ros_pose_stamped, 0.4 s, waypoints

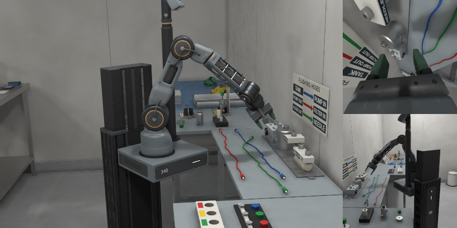R 300 431 165, -5 63 -78, -40 -73 -56, 59. Base. Camera 1571 -1023 665, -78 58 -23, 60 80 -4
pose: {position: {x: 0.3001, y: 0.4307, z: 0.1650}, orientation: {x: -0.925, y: 0.186, z: 0.093, w: 0.319}}
gripper: {position: 0.0594}
base: {forward: 0.0000, left: 0.0000, turn_left: 0.000}

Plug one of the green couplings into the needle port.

pose: {position: {x: 0.1967, y: 0.5093, z: 0.1378}, orientation: {x: -0.859, y: 0.342, z: 0.246, w: 0.291}}
gripper: {position: 0.0564}
base: {forward: 0.0003, left: 0.0000, turn_left: 0.000}
